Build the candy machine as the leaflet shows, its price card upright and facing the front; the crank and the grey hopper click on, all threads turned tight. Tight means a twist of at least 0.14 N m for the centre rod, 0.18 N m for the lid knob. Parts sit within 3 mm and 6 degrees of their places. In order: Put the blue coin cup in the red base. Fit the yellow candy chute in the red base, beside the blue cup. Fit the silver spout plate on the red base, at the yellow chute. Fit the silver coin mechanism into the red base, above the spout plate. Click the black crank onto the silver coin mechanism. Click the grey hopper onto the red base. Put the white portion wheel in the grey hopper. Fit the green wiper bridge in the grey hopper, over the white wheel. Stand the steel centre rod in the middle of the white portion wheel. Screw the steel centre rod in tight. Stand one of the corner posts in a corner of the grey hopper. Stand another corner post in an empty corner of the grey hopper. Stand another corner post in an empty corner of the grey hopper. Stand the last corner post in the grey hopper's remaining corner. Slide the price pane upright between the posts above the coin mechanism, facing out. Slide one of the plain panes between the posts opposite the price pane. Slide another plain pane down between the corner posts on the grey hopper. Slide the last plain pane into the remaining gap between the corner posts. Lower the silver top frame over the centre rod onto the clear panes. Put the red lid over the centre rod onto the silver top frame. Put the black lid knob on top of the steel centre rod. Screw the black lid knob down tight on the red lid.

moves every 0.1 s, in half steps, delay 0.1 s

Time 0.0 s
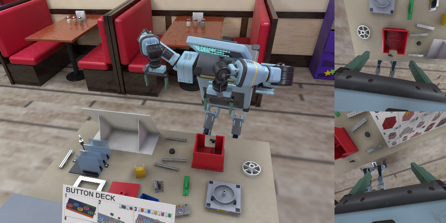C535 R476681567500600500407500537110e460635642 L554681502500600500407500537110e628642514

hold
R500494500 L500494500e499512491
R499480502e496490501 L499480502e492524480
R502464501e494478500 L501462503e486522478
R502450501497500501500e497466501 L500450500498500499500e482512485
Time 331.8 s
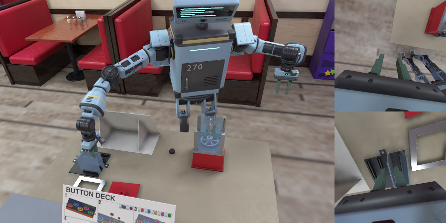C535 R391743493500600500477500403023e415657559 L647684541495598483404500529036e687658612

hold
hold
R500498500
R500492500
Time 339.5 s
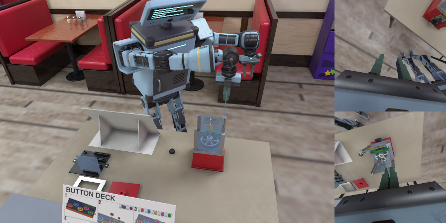C535 R565668508499600492598500478002e490625528 L615684594502598483401500489036e624658674

hold
hold
hold
R502506501
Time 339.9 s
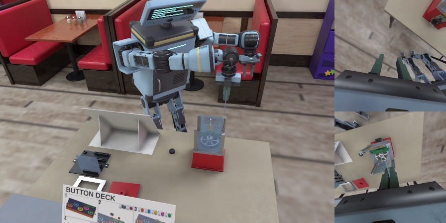C535 R564668508499600492598500478002e490625528 L615684594502598483401500489036e624658674

R502512501
R502518501
R502518501500498500500
R502518501
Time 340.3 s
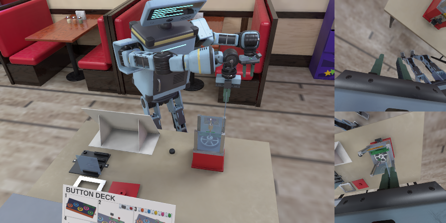C535 R565671508499600492598500478002e490626528 L615684594502598483401500489036e624658674

R502514501
hold
hold
hold
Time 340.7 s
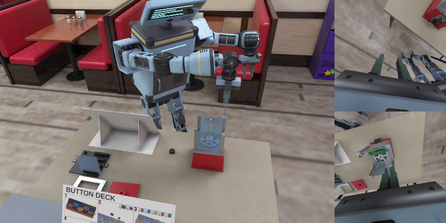C535 R565673508499600492598500479002e490628527 L615684594502598483401500489036e624658674

R500504500
R500510500
R500516500
R499518502
R501516503499500497500
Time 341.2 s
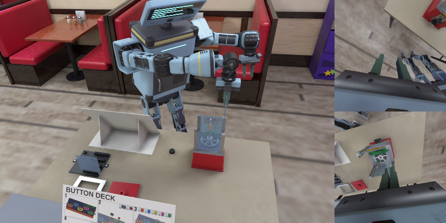C535 R565675508499600492598500479002e490629527 L615684594502598483401500489036e624658674

R501514504
R501510509500500500500
R502506511
R503502510502500501500
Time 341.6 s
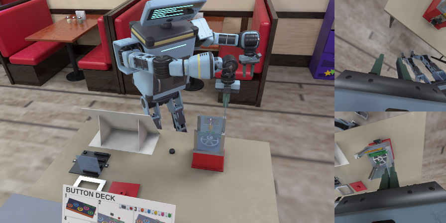C535 R565678509499600492598499479002e489630526 L615684594502598483401500489036e624658674

R502502507503500499500
R500504500507500498500
R498506495509500499500
R499506491507500498500
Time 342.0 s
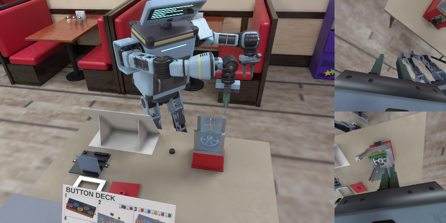C535 R566679511500600494598499479002e490631526 L615684594502598483401500489036e624658674

R499506489505500498500
R499508489504500499500
R501508490
R500510494
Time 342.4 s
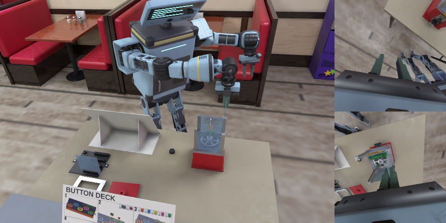C535 R565680509501600500598499479002e490632526 L615684594502598483401500489036e624658674

R499512496
R497516497
R494518498
R494520498
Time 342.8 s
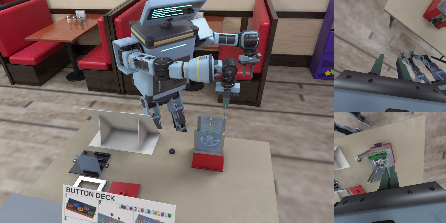C535 R565680508502600501598499479002e490633526 L615684594502598483401500489036e624658674

R497522497
R501526496
R503528499
R503528499
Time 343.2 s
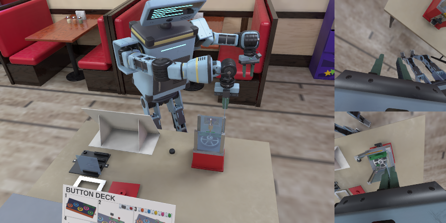C535 R565681508502600501598498479002e489633525 L615684594502598483401500489036e624658674

R503526499
hold
hold
hold
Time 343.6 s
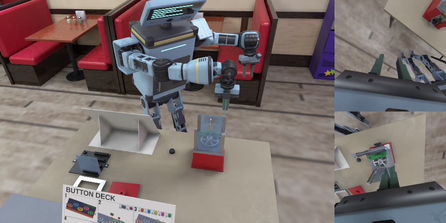C535 R565682507502600501598498479002e489634525 L615684594502599483401500489036e624658674

R501514503
R501510503
R501502503
R501492503
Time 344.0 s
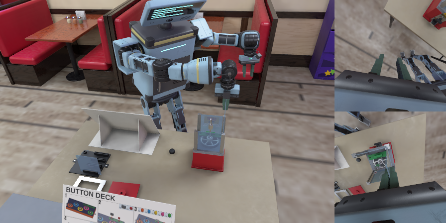C535 R565682508501600500598499479002e489634525 L615684594502598483401500489036e624658674

R501482503
R500474500
R500476500
R500480500
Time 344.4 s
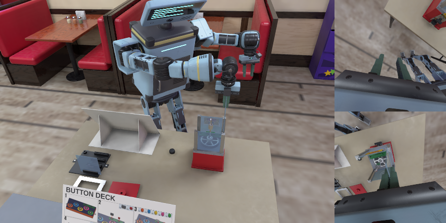C535 R565678508501600499598499479002e490632526 L615683594502598483401500489036e624658674

R500484500
R500490500e501486503
R500496500
hold
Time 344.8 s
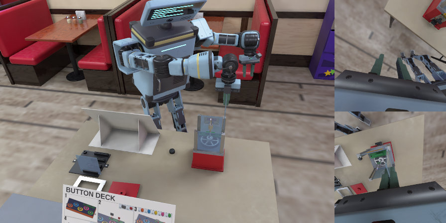C535 R565675508501600499598499479002e490629526 L615684594502598483401500489036e624658674

hold
hold
hold
R500504500491500501500
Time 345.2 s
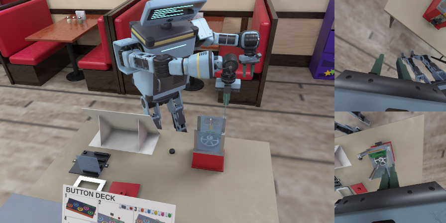C535 R565675508501600499598499479002e490629526 L615684594502598483401500489036e624658674

R501508498482500504500
R501514498472500507500
R501518498470500509500
R501518498477500505500
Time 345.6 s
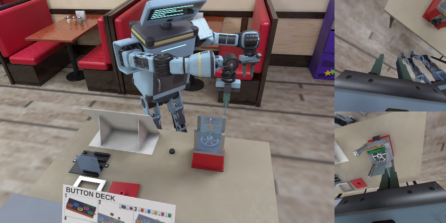C535 R565677507497599484598499479002e490628527 L615684594502598483401500489036e624658674

R500518500487500502500
R501514503
R502510507
R502506511
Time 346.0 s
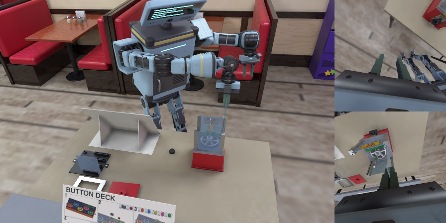C535 R565680508496597475598499479002e491629527 L615684594502598483401500489036e624658674

R502504511
R502502507502500501500
R499504502506500500500
R499506497509500499500
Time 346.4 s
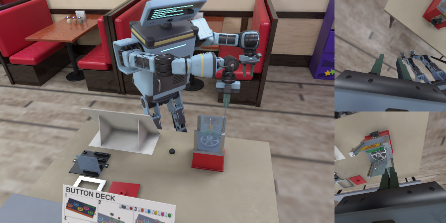C535 R566681509495597476598500479002e491629527 L615684594502598483401500489036e624658674

R498508493509500499500
R499506489507500498500
R499506489
R501506492503500499500
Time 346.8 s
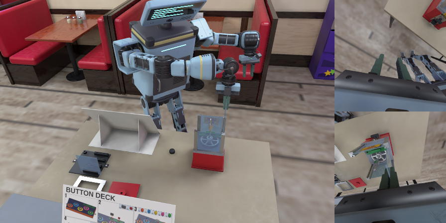C535 R566682508497598482598500479002e491631527 L615684594502598483401500489036e624658674

R500506494
R499506497
R498506499
R497506501
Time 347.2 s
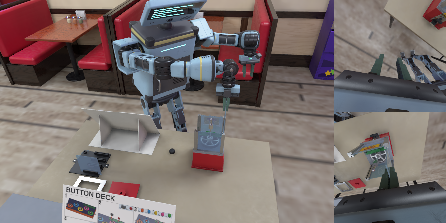C535 R565684507497598483598499479002e490632526 L615684594502598483401500489036e624658674

R496506501
R496506501
R498506499
R500508500
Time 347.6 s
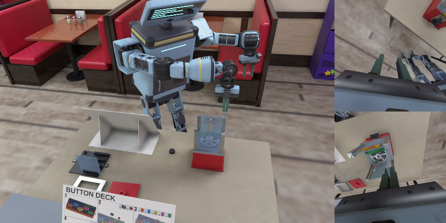C535 R565685507497598483598499479002e489632525 L615684594502598483401500489036e624658674

R502508501
R502506501
R503504499
hold
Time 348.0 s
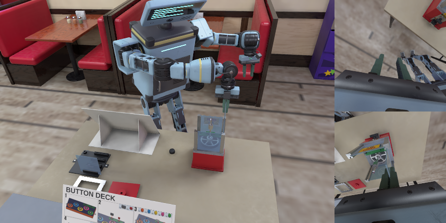C535 R565686507497598483598499479002e490633526 L615684594502598483401500489036e624658674

hold
hold
R500508500
R500518500
R500532500
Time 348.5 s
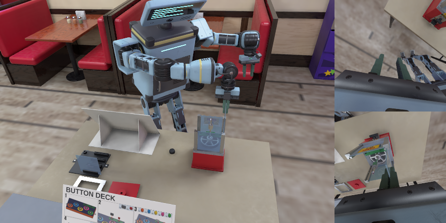C535 R565688507497598483598499479002e490634526 L615684594502598483401500489036e624658674

R500540500
R500548500
R500552500e502520501
R500554500
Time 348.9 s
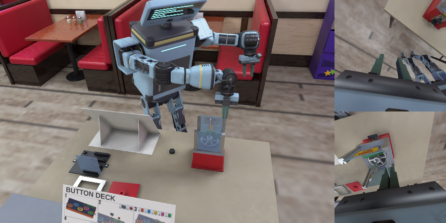C535 R565697507497598483598499479002e490638525 L615684594502598483401500489036e624658674

R499550502
R499546502
R500540500
R500530500
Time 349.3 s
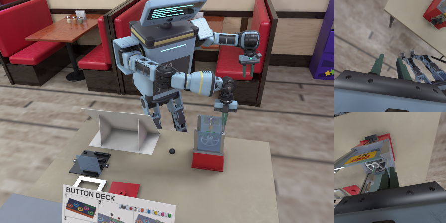C535 R565707507497598483598499479002e490643526 L615684594502598483401500489036e624658674

R500522500
R500512500
R500508500
hold
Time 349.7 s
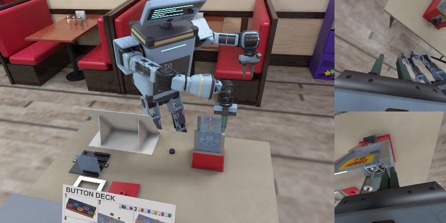C535 R565711507497598483598499479002e491646526 L615684594502598483401500489036e624658674

hold
R500504500500500500518
hold
hold
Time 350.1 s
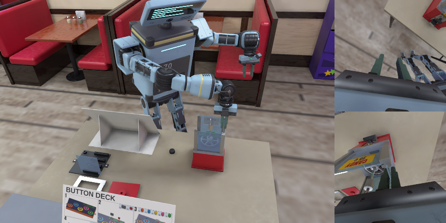C535 R565712507497598482598499479013e491647526 L615684594502598483401500489036e624658674

hold
R500496500
R499490502
R501482503
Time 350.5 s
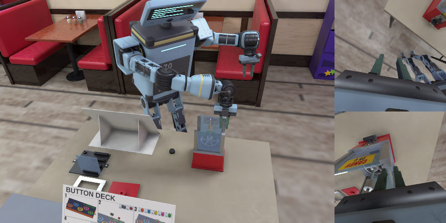C535 R565712507497598482598499479020e491647526 L615684594502598483401500489036e624658674

R502468505
R502458507
R500462506
R500476506
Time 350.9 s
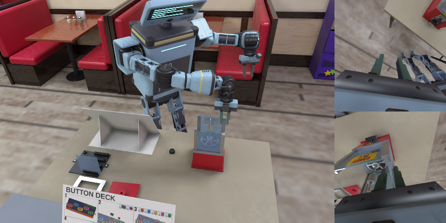C535 R565704508497598482598499479020e491643526 L615684594502598483401500489036e624658674

R501488503
hold
hold
hold
R500488500
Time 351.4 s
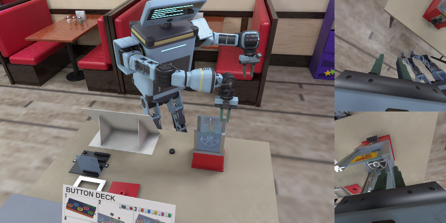C535 R566702508497598482598499479020e491642526 L615684594502598483401500489036e624658674

R498472499
R490454499500502500500e490468492
R478444497500506500500e478460484
R458440492501510498500
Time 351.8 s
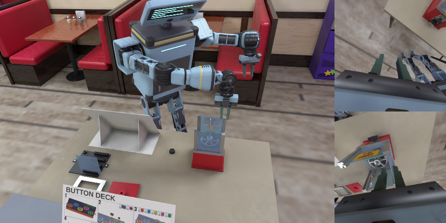C535 R565697508497598482598499478020e490638525 L615684594502598483401500489036e624658674

R440446490503516497500
R418462487503522497500
R401480485503524497500
R394492483501526496500e393490455
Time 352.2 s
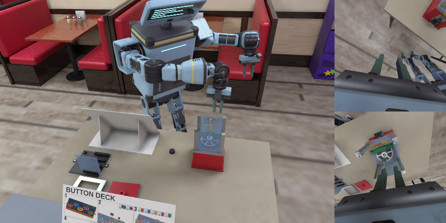C535 R550685506497599484594497465020e471631514 L615684594502598483401500489036e624658674

R390498482502528494500e390492463
R389500483504528495500e390498471
R389504483505528498500e393504478
R389502483503528497500e393504485
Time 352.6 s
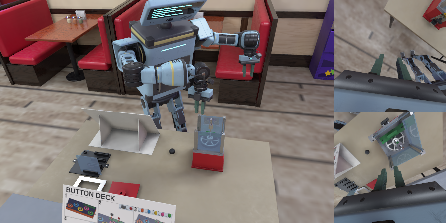C535 R529684503498599486586494450020e453630509 L615684594502598483401500489036e624658674

R391502484503528497503e393504493
R391502484503528497500e394506502
R392498482503528497500e393506510
R392502482503528499500e397508516
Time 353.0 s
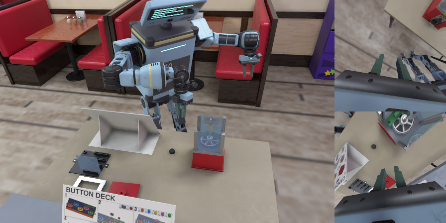C535 R506685500499599488574493433023e429631507 L615684594502598483401500489036e624658674

R392502482503528499500e397510522
R391500484503526497500e399510531
R391500484505526498500e400512538
R392498482503528499500e409508543
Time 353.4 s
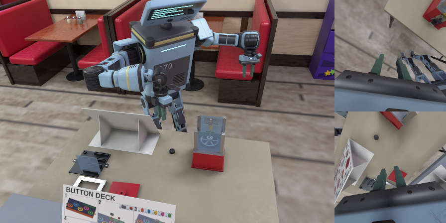C535 R480685495499600491556493418023e401634514 L615684594502598483401500489036e624658674

R393502485503528499500
R393500485503528499500
R391500484504528499500
R392500482503528499500
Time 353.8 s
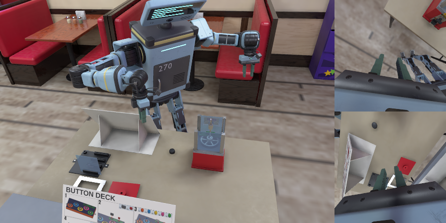C535 R459685492499600493540494409023e387636523 L615684594502598483401500489036e624658674

R394500483503528499500
R391500484503528499500
R391500484503526499500
R393502485503526499500
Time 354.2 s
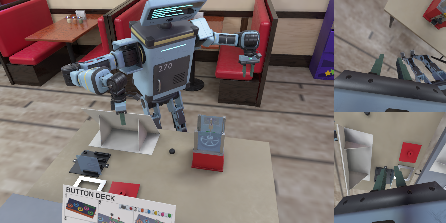C535 R436685489499600495520495402023e373640535 L615684594502598483401500489036e624658674

R394502483504528499500
R394500483504528499500
R394502483503528499500e474512540
R398512484502526501500e480514535
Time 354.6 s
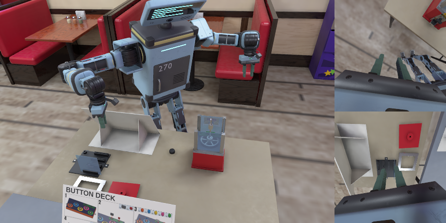C535 R413685485500600498500498400023e365642546 L615684594502598483401500489036e624658674

R405526487502524501500e484512528
R425544489502520501500
R444566491502514501500
R466586495502508501500
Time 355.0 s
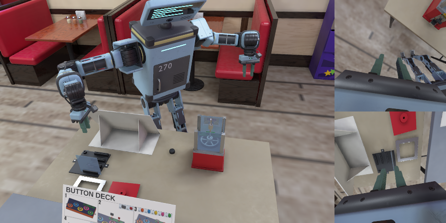C535 R393690482501600500482500402023e362644553 L615683594502598483401500489036e624657674

R484596497
R494604498497502501500
R500606500
R502596501
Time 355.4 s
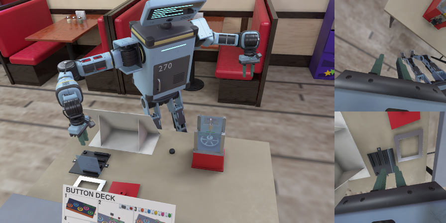C535 R388711482500600501478500402023e361644553 L615684594502598483401500489036e624658674

R502582501
R500558500
R500536500
R500516500
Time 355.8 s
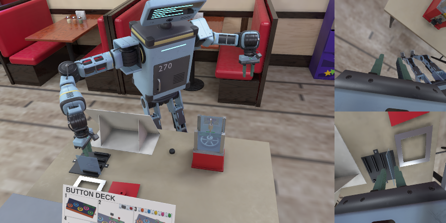C535 R388729482500600500478500403023e364644549 L615684594502598483401500489036e624658674

hold
R500500500
hold
R500502500
R500508500
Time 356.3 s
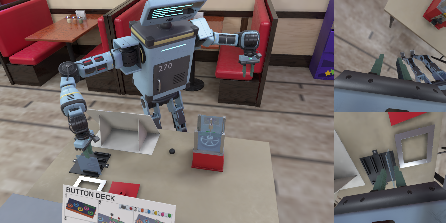C535 R388731482500600500478500403023e364644549 L615684594502598483401500489036e624658674

R503514499
R503524499
R503532499
R502534501
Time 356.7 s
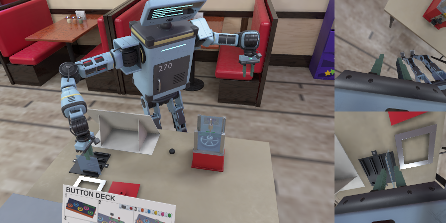C535 R388735482500600500478500403023e365644547 L615684594502598483401500489036e624658674

R500530500
R500522500
R500516500
hold
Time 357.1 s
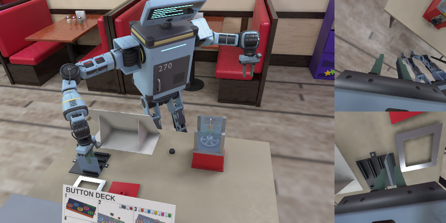C535 R388741482500600500478500402023e367645544 L615684594502598483401500489036e624658674

hold
hold
R500500500500500500477
hold
hold
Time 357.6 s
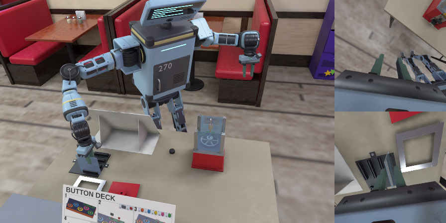C535 R388741482500600500478500402016e367645544 L615684594502598483401500489036e624658674

hold
R500494500
R500488500
R500476500
